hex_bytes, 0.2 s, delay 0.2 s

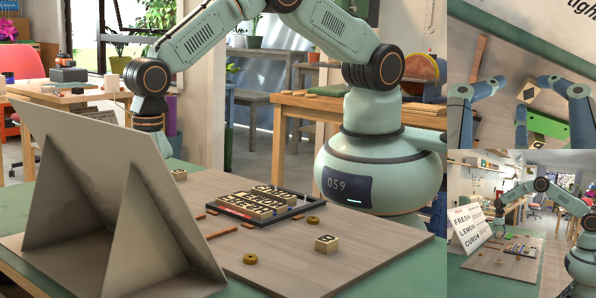R -144 367 1078, 1 100 0, -61 0 79, 53, tips 0 -34 147, 30 17 146, -30 17 146. Base. Camera 412, 0 23 97, 100 -2 0

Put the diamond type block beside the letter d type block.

7FF7FF807800800800B3B80080E8008008008008117F7800800800800
